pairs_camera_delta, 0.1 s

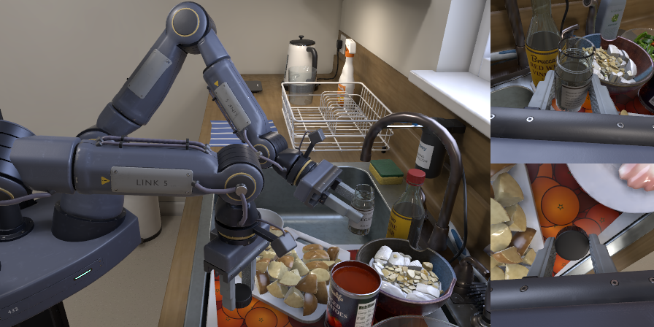R -11 213 665, 0 89 45, -60 36 -72, 41. L 225 91 788, 79 54 -31, -55 38 -75, 41. Camera 735, 0 -89 -45

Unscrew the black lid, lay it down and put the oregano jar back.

R: position x=+1 y=+22 z=+11 rotation rx=+0.0 ry=+0.1 rz=-0.2 grip=-10 | L: position x=+15 y=+29 z=+9 rotation rx=+0.0 ry=-0.7 rz=-0.5 grip=-10
